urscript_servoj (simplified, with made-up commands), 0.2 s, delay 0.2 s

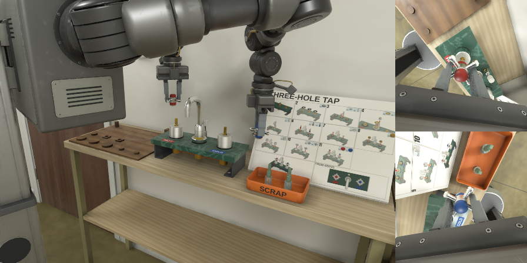R joints 104 27 -114 94 -71 11 15, 558 -227 160, 0 0 -100, -63 -78 0, 33. L joints 113 15 -111 113 -68 15 73, 462 105 219, 1 0 -100, 91 -42 0, 33. Torso joints 765. Base. Camera -148 -742 434, 62 72 -31, 76 -65 1
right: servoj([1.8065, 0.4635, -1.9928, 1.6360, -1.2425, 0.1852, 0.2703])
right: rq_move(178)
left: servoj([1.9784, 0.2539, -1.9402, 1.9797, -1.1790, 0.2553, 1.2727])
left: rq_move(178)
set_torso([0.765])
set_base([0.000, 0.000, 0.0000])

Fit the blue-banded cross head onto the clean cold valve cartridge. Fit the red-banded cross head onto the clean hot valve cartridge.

right: servoj([1.8844, 0.2616, -1.9854, 1.6713, -1.2123, 0.2715, 0.3142])
right: rq_move(254)
left: servoj([1.9516, 0.2117, -1.9404, 1.9446, -1.1692, 0.2404, 1.2685])
left: rq_move(201)
set_base([0.000, 0.000, -0.0002])
